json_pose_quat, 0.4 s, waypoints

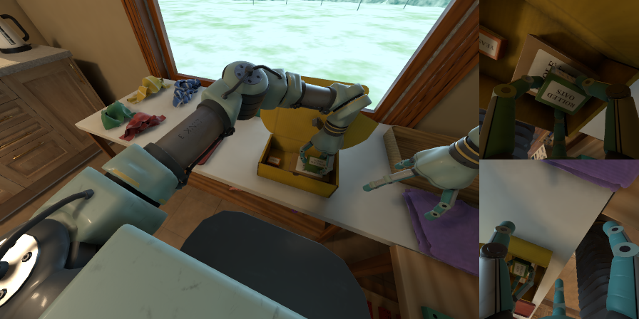R 470 -276 148, 12 7 -99, -98 15 -11, 142, tips 0 -82 147, 71 41 147, -70 41 147. L 553 -79 72, 0 0 -100, 87 -49 0, 58, tips 0 38 146, 31 -18 146, -33 -18 146. Base. Head 23 49. Camera 98 28 521, 61 26 -75, 39 -92 0
{"right": {"position": [0.470, -0.276, 0.148], "rotation": [0.068, -0.654, 0.754, -0.011], "gripper": 0.142, "thumb": [0.000, -0.082, 0.147], "index": [0.071, 0.041, 0.147], "middle": [-0.070, 0.041, 0.147]}, "left": {"position": [0.553, -0.079, 0.072], "rotation": [0.002, 0.864, 0.504, 0.000], "gripper": 0.058, "thumb": [0.000, 0.038, 0.146], "index": [0.031, -0.018, 0.146], "middle": [-0.033, -0.018, 0.146]}, "base": [0.000, 0.000, 0.000], "head": [0.401, 0.848]}

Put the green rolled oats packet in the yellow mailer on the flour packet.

{"right": {"position": [0.470, -0.276, 0.149], "index": [0.071, 0.041, 0.146], "middle": [-0.071, 0.041, 0.147]}, "left": {"position": [0.552, -0.079, 0.079], "rotation": [0.001, 0.864, 0.504, 0.001], "gripper": 0.067, "thumb": [0.000, 0.043, 0.146], "index": [0.035, -0.020, 0.146], "middle": [-0.037, -0.021, 0.146]}, "head": [0.400, 0.848]}
